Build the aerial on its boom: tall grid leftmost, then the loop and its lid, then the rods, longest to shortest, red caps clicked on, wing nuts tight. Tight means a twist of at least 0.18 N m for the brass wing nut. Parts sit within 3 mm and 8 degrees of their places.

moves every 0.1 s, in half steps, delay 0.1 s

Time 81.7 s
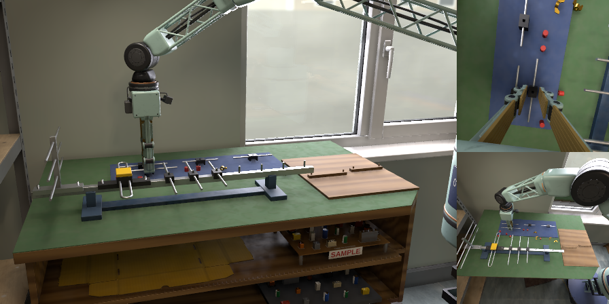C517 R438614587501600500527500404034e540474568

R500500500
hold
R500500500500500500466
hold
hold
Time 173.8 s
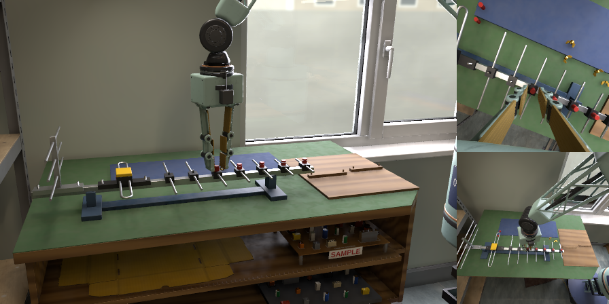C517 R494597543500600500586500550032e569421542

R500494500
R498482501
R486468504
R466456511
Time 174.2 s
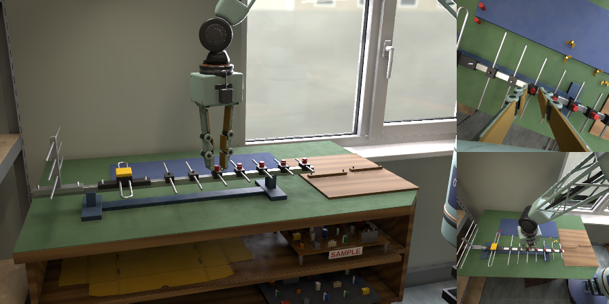C517 R494595543500600500586500550032e569420542

R438466522
R409486533
R390506539
R382512541
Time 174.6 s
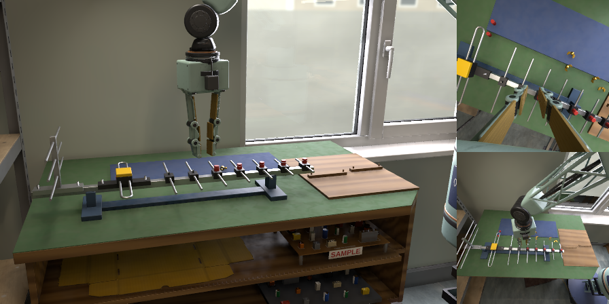C517 R482588548501600500586499550032e567423544

R380510540
R379512542500502504500
R379514542
R380512542
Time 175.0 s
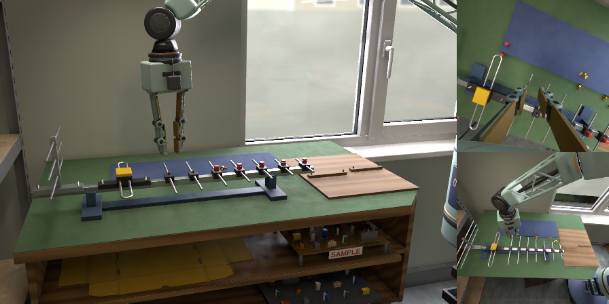C517 R461590555503600500586498550032e554441550

R383514538
R392514538
R406514534503502507500
R420512528
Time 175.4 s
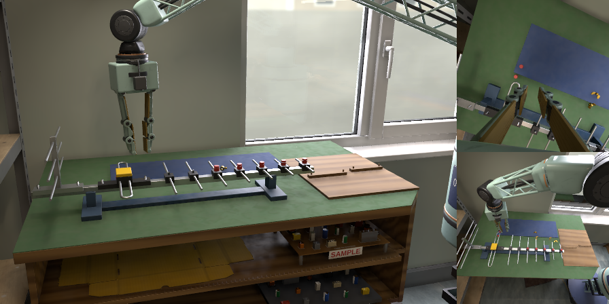C517 R437591564503600499587498550032e542465554

R436514518501500506500
R454528515
R469540510
R478550506
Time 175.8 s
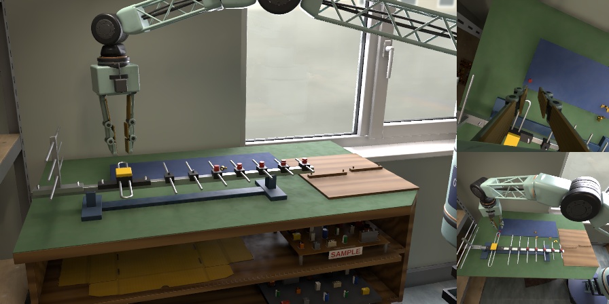C517 R421595569502600500587499549032e535487557

R485548505
R493538503
R496518502
R497510499
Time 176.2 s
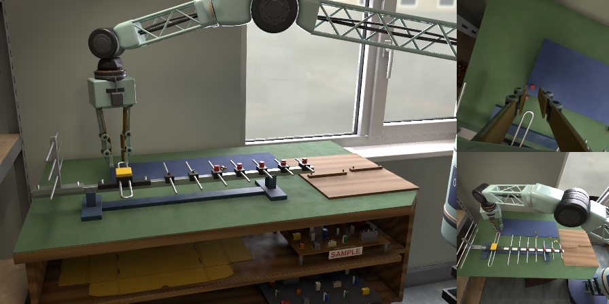C517 R418604570501600500587499549032e532496558

hold
hold
hold
hold
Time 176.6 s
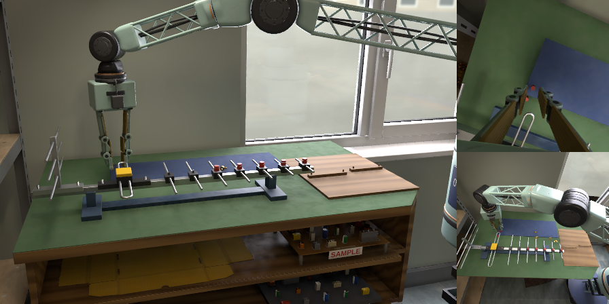C517 R418605570500600500587500549032e532497557

hold
R501512502
R501526502
R499542503
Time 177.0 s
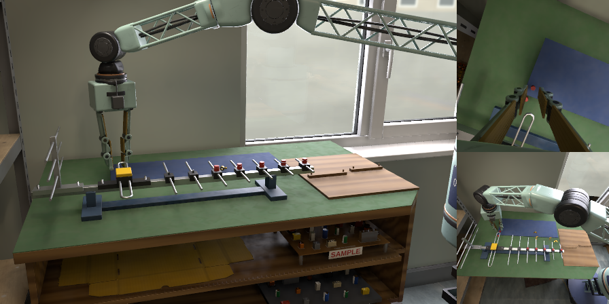C517 R418607570500600500587500549032e532497558

R498544501
R500534500
R500522500
R500510500
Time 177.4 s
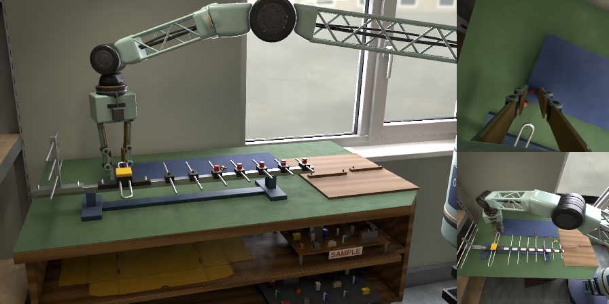C517 R418615571500600500587500549032e531502558

hold
hold
hold
R500500500500500500468
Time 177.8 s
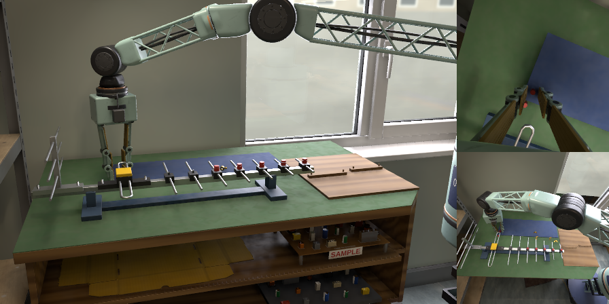C517 R418616571500600500587500549032e531502558

hold
hold
hold
hold
hold
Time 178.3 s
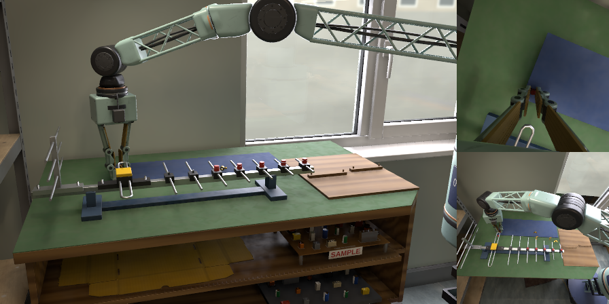C517 R418616571500600500587500549014e531502558

R500498500
R500486500
R502470499
R505440497
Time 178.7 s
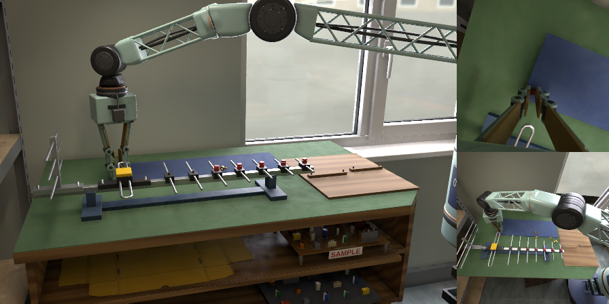C517 R418615571500600500587500549014e531501558

R513416494
R525406488
R536420482
R556450472
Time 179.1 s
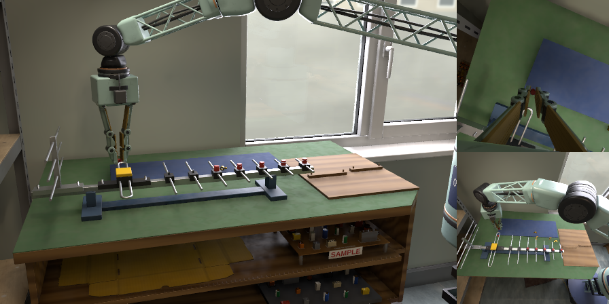C517 R420599569499600500587501549014e535485557

R572472465
R586486458
R596488454
R605490450500498496500
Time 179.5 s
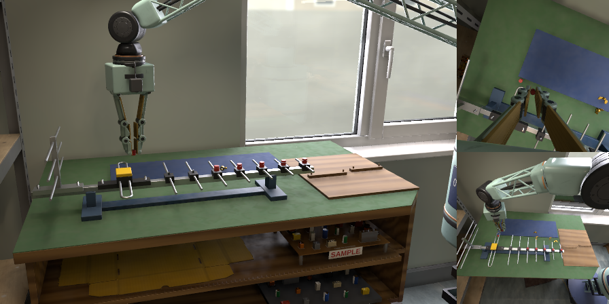C517 R434592562498600500587502549014e544460553

R614488446
R614490446
R606490449
R591494458
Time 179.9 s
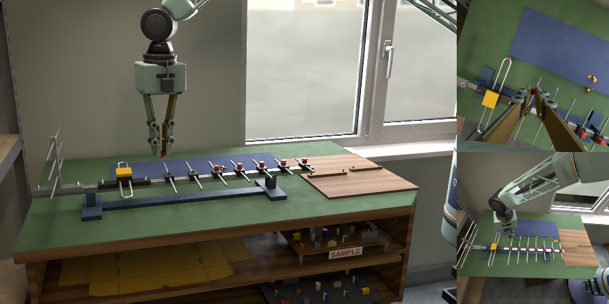C517 R457590551497600501587502550014e556437546

R574496464
R554498473497498495500
R533498485
R516500492
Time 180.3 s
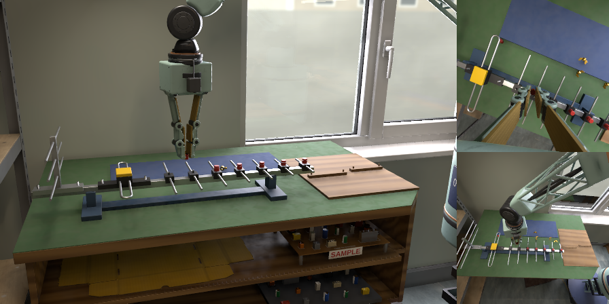C517 R474589543498600501586501550014e564426542

R505502496
R499504498
R500506500
hold
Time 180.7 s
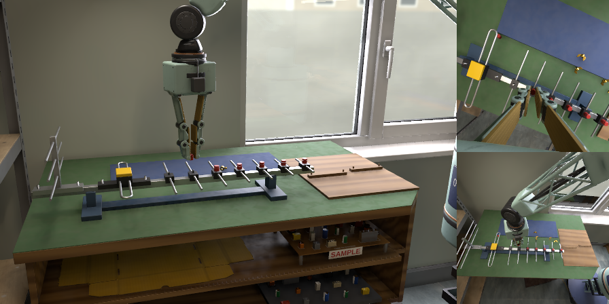C517 R476589542500600500586500551014e564426541

R500502500
hold
hold
hold
R503506492
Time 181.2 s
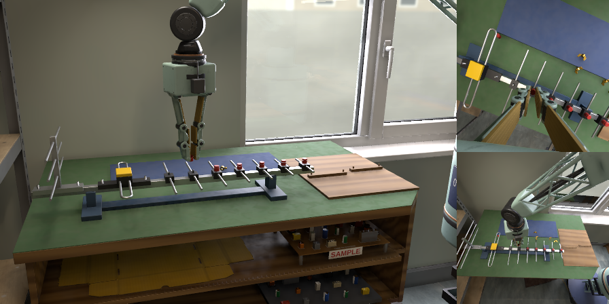C517 R476590542500600500586500551014e564426541

R509514485
R510524482
R508528488
R504530494
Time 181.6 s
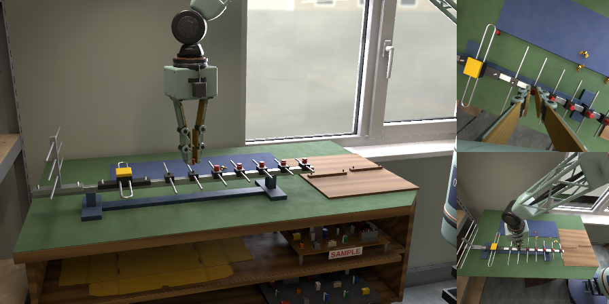C517 R477592540500600500586500551014e564427540

R501528497
R500524500500500500500
R500516500
R500514500
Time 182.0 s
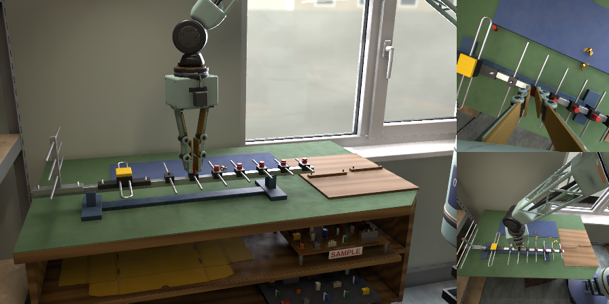C517 R478598539500600500586500551014e561430539

hold
hold
R500508500
R500502500
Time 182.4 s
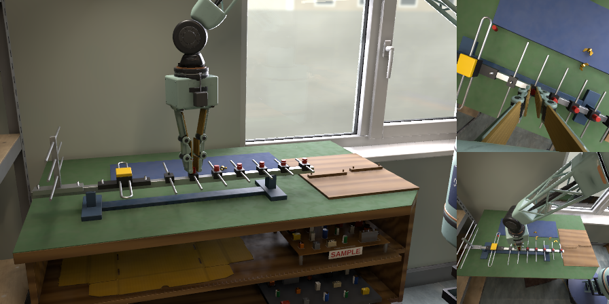C517 R478598539500600500586500551014e561430539

R500498500
R500496500
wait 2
R500494500500500500518
hold
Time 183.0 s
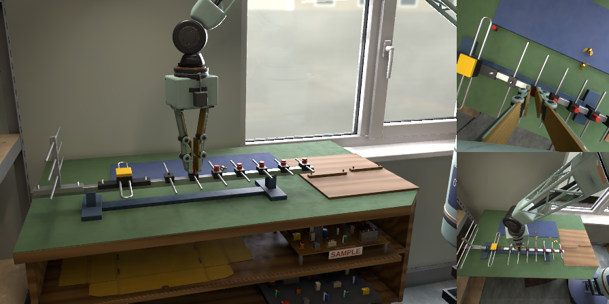C517 R478598539500600500586500551014e562430539

hold
hold
R500502500
hold
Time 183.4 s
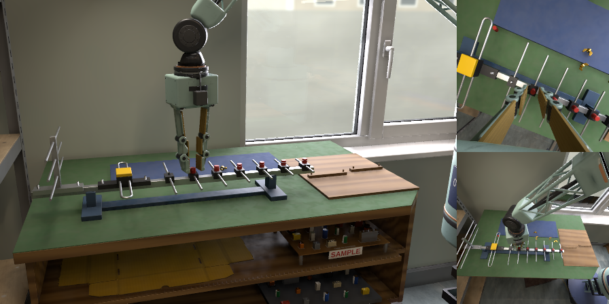C517 R478597539500600500586500551032e562429539

R500494500
R500482500
R500468500
R500454500
R500456500
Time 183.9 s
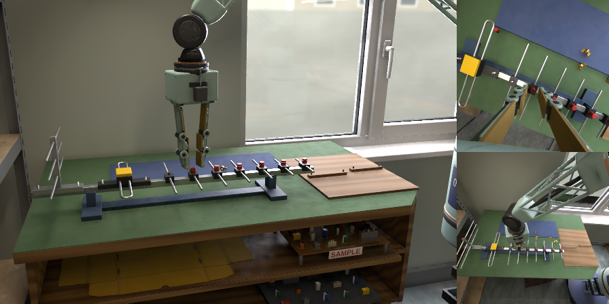C517 R478593539500600500586500551032e563427539

R500466500
R497484499
hold
R500500500
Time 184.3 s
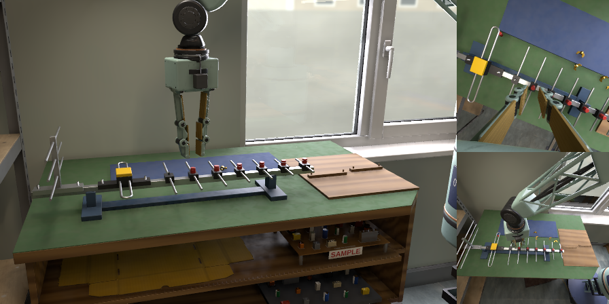C517 R478586539500600500586500551032e567423539

hold
hold
B500496500
B500486500
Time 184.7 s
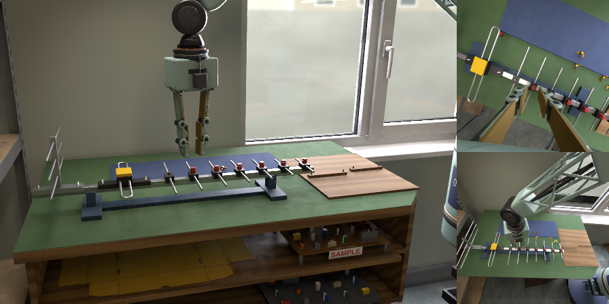C517 R478586539500600500586500551032e566423539

B501471500
B501457500
B501448500
B501445499
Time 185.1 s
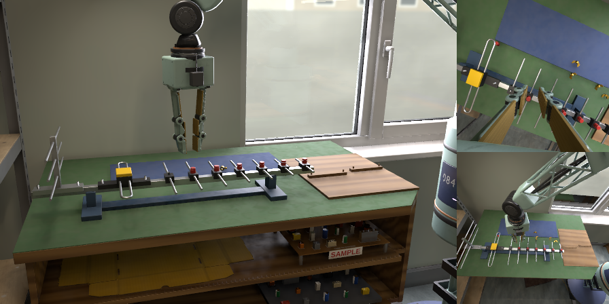C517 R474586552500600501586500551032e564423549

B501448499
B501457500
B501470500
B500486500
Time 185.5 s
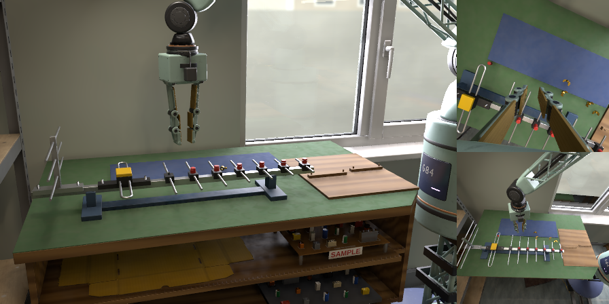C517 R469586572500600500586500551032e558423571

hold
hold
hold
hold
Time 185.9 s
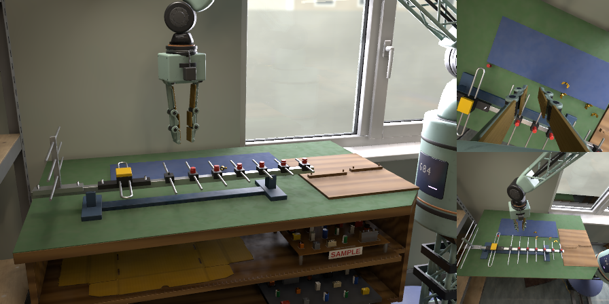C517 R468586574500600500586500551032e557423574

hold
hold
R489502496500496500500
R475504494499492498500
R450506488497488497500
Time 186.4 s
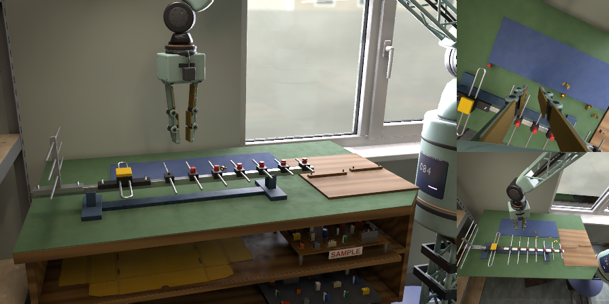C517 R467586573500600500585500552032e557424574

R426508483496482495500
R403512476493474494500
R391518473493470494500
R393516474491472495500
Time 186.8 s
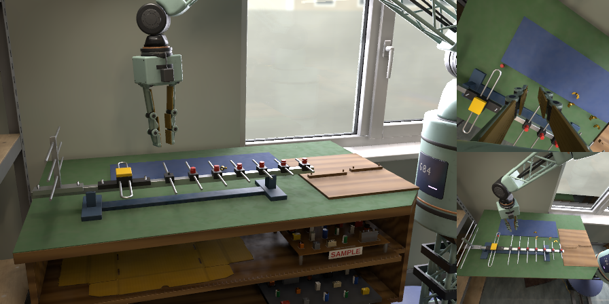C517 R450588569505600497576498565032e547436573

R401514475492474497500
R410514477493476499500
R425514480494478501500
R434514482496482500500
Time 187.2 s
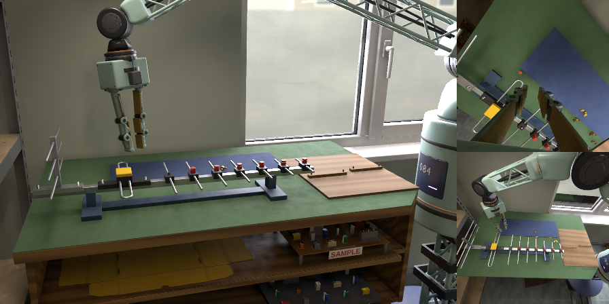C517 R431590565511599494563498578032e533462572

R438514485496484502500
R445532486496486502500
R456546490496488500500
R465556492496492502500
